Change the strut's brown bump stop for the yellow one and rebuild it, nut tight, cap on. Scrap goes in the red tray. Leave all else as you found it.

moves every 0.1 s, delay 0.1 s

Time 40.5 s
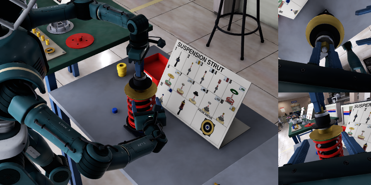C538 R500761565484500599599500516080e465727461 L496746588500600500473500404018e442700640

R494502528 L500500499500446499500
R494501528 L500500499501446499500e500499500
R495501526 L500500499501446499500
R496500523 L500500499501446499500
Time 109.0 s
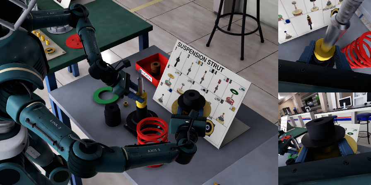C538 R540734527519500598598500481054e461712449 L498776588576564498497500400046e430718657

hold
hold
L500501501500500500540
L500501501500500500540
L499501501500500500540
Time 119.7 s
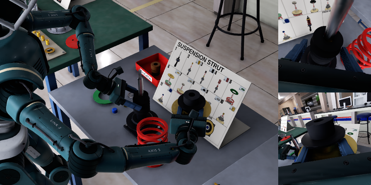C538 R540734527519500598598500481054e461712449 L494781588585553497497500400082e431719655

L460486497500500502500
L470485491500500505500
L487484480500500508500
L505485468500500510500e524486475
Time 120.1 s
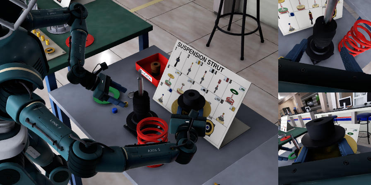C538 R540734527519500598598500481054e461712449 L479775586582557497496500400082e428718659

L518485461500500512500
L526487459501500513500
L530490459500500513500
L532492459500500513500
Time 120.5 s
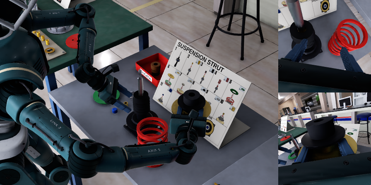C538 R540734527519500598598500481054e461712449 L488769569571571498497501400082e439712646

L533495460500500513500
L534498462500500512500
L530504468500501511500
L522511478500501509500
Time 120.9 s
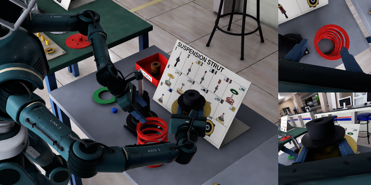C538 R540734527519500598598500481054e461712449 L502767552556583499497500400082e446709626

L514512488499500506500
L506506496
L501501500500500500500
L499500501
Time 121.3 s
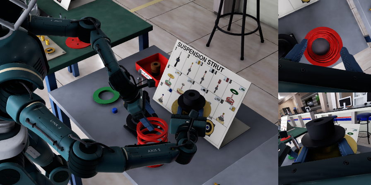C538 R540734527519500598598500481054e461712449 L507771547550587498496500400082e447711616

hold
L500502500500500500472
L500504500
L500506500
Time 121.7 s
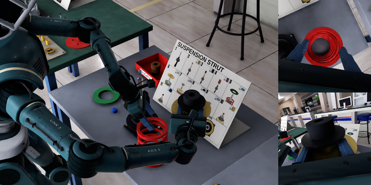C538 R540734527519500598598500481054e461712449 L507771547550587498496500400072e447711616

L500506500
L499506500
L499506500
L500508500
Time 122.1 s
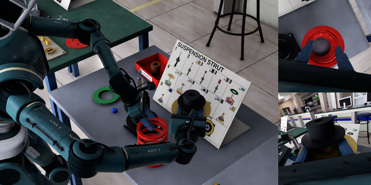C538 R540734527519500598598500481054e461712449 L507774547550587498496500400054e447713615

L501510500
L502513500
L503517500
L502515500
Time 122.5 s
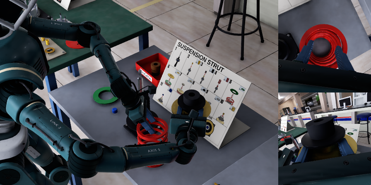C538 R540734527519500598598500481054e461712449 L508779547550587498496500400054e447715614

L500507500
hold
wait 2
L500498500500500500530
L500497500
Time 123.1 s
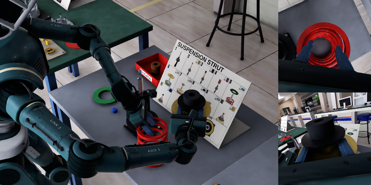C538 R540734527519500598598500481054e461712449 L508782547550587498496500400054e446718613

L500500500
L499503500
L499504500
L499502500
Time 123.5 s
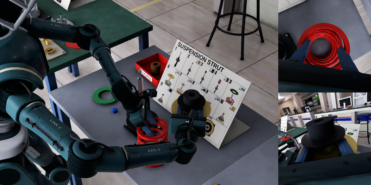C538 R540734527519500598598500481054e461712449 L508782547550587498496500400067e446717613

L499490500
L499475500
L501454501
L499441503500500498500
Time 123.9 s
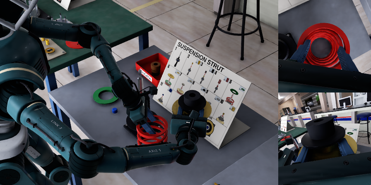C538 R540735527519500598598500481054e461712449 L508777547549587498496500400067e447716614

L498438505
L498439507
L498439508e501467511
L497439510e499465511
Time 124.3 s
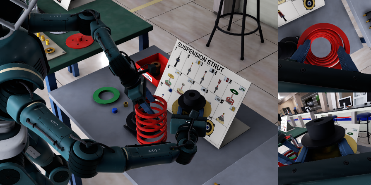C538 R540734527519500598598500481054e461712449 L507753549549587499496500400067e448704618

L496439512
L496440513
L496441515
L495441517
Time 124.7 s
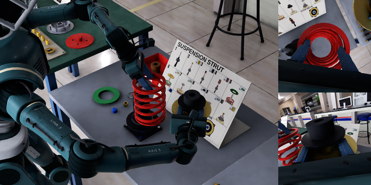C538 R540734527519500598598500481054e461712449 L506730555549587498496500400067e447691623

L493443520
L492445524500499498500
L491449529
L490454535
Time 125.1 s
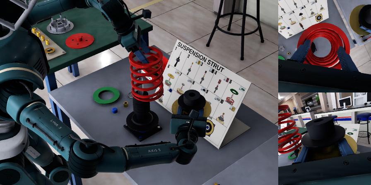C538 R540734527519500598598500481054e461712449 L504708564549587499497500400067e444681629

L487468542
L485483546e481496540
L487496541
L490502531
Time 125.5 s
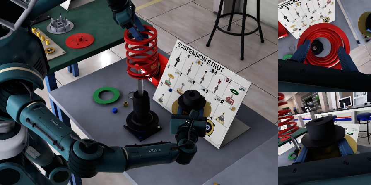C538 R540734527519500598598500481054e461712449 L500698582550587499497500400067e438677642

L493502516
hold
hold
hold
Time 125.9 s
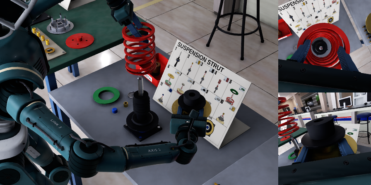C538 R540734527519500598598500481054e461712449 L498700588550587499497500400067e434679650

hold
hold
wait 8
L497508500500500500500
L496522500500500501500
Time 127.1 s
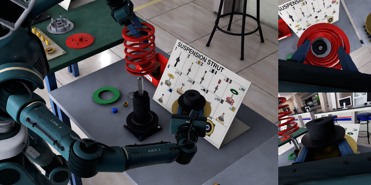C538 R540734527519500598598500481054e461712449 L498700588550587499497500400067e434679650

L496534500
L497536500
L497538500
L497537500
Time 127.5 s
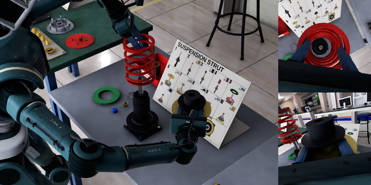C538 R540734527519500598598500481054e461712449 L498715588549587499497500400067e435687653

L497538499
L497538499
L497538500e498516504
L497537500
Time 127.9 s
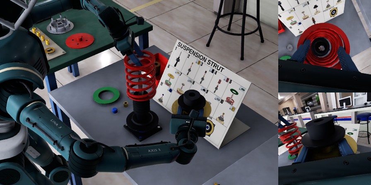C538 R540734527519500598598500481054e461712449 L498734588549587499497500400067e435697655

L497537500
L497537500
L497537500
L497535499
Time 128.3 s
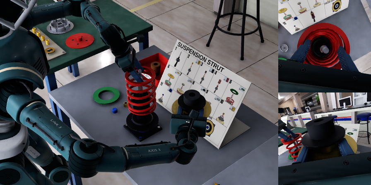C538 R540734527519500598598500481054e461712449 L498752588549587499497500400067e434705655

L497528499
L498520499
L498513500
L497509500
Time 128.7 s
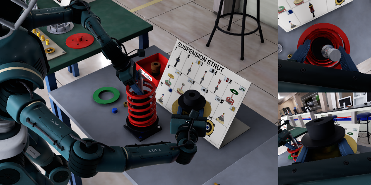C538 R540734527519500598598500481054e461712449 L498767588549587499497500400067e433713654

L498503500
hold
hold
hold
hold
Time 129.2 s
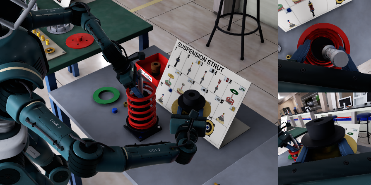C538 R540734527519500598598500481054e461712449 L498769588549587499497500400068e433714654

hold
hold
hold
R499497500
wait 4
L497501500501500500490
L497501500501500500490
L497501500500500500490
hold
hold
L497501500501500500477
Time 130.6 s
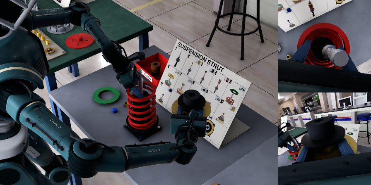C538 R540734527519500598598500481054e461712449 L498769588549587498497500400061e433714654

hold
L499501500500500500500
hold
hold
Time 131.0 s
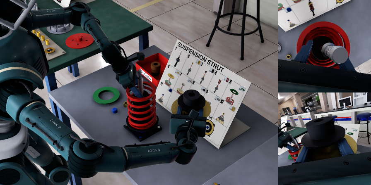C538 R540734527519500598598500481054e461712449 L497770588549587499497501400058e433714654

hold
hold
L500499500
L498490500
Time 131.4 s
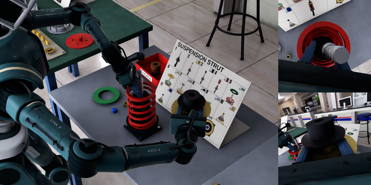C538 R540734527519500598598500481054e461712449 L497770588549587499497500400043e433714654

L495478500
L484474501
L472477501
L464484504500499500500
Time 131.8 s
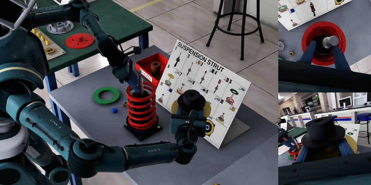C538 R540734527519500598598500481054e461712449 L493762588549587499497500400043e432711656

L462491508500497500500
L463504517500494500500
L464517528500493500500
L467526535500492500500
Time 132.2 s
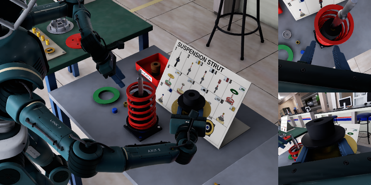C538 R540734526519500598598500481054e461712449 L477760594549587502503500400043e426710663

L472530537500492500500
L476533537500492500500
L478534537500492500500
L479535538500492500500
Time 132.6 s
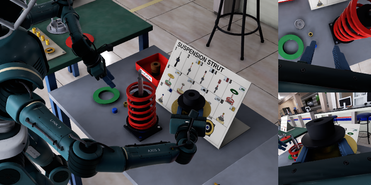C538 R540734527519500598598500481054e461712449 L466774611549587507515500401043e412715674

L481536538500492499500
L483536538500492499500
L484537537500492500500
L485538537501492500500
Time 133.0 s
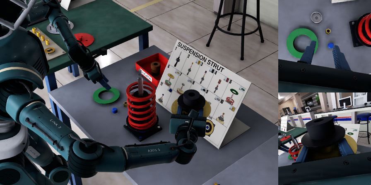C538 R540734527519500598598500481054e461712449 L459790627548587513527500404043e396719681

L486538536501492500500
L488534531500493500500
L491528525500494500500
L495517514
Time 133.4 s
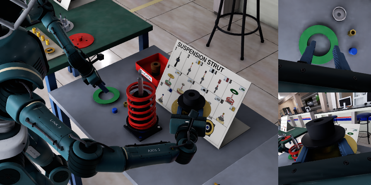C538 R540734527519500598598500481054e461712449 L454805642546587519537500407043e386722683

hold
hold
L500500500
L500500500
hold
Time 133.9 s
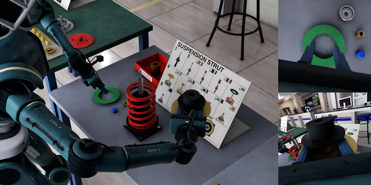C538 R540734527519500598598500481054e461712449 L453809644546587520539500408043e385723683

L500507499e505501499
L502516499
L504519500
L503518502
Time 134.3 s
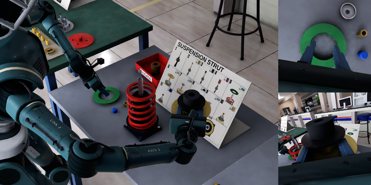C538 R540734527519500598598500481054e461712449 L454813644546587520539500408043e387724682

L502512501
hold
hold
hold
L499501501500500499519
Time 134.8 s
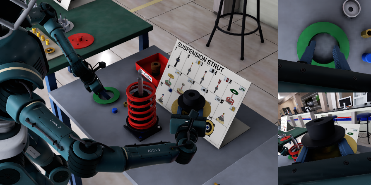C538 R540734527519500598598500481054e461712449 L455817644546587520539500408043e388727680

L499502501
L499502500
L499501500
hold
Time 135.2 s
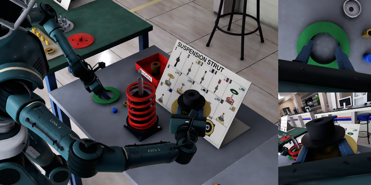C538 R540734527519500598598500481054e461712449 L455818645547586520539500408055e388727680

L499499500
L499488499
L501474498500501500500
L505460494500503500500
L508452489500505500500
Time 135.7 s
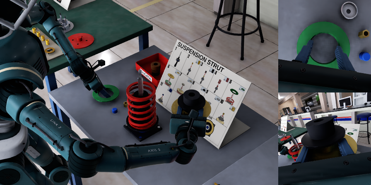C538 R540734527519500598598500481054e461712449 L455812644547586519538500408055e387725682

L511449486500506500500
L513451483500506500500
L515452481500506500500
L516453480500506500500e518483499
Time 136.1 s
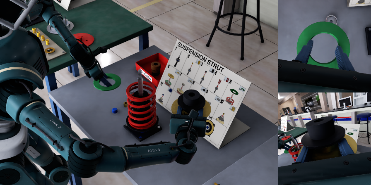C538 R540734527519500598598500481054e461712449 L459791638548586516531500405056e387717684

L517453479500506500500e521482498
L518453478500506500500e523483496
L518454477500506500500e525482494
L519455476500506500500
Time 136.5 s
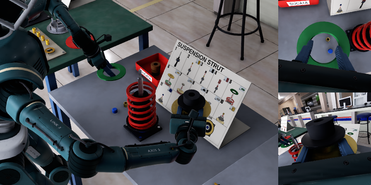C538 R540734527519500598598500481054e461712449 L466771629549586511522500402056e396709683

L520456475500505500500
L521457474499505500500
L522459472499506500500
L524461470500506499500
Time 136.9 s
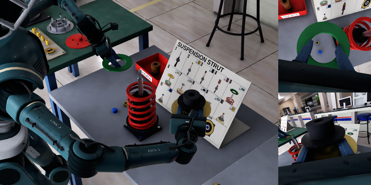C538 R540734527519500598598500481054e461712449 L474752618549587507514500401056e408702679

L525465468500506499500
L527469466500506500500
L530479463500506500500
L530490461500505500500
